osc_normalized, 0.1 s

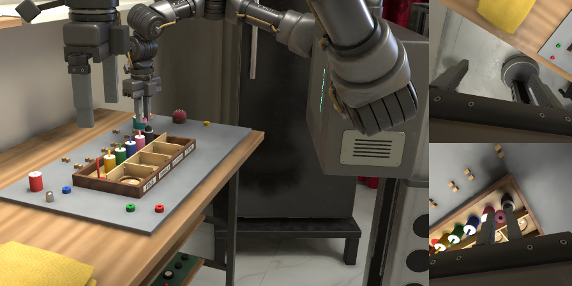R 598 -277 111, 0 -1 -100, -58 -82 0, 19. L 499 406 352, 0 0 -100, 0 -100 0, 110. Camera 284 1044 549, 7 -93 -36, -100 -8 2

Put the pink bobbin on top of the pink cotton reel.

[0.002, 0.064, -0.019, 0.000, 0.000, 0.000, 1.00, 0.000, 0.000, 0.000, 0.000, 0.000, 0.000, -1.00]
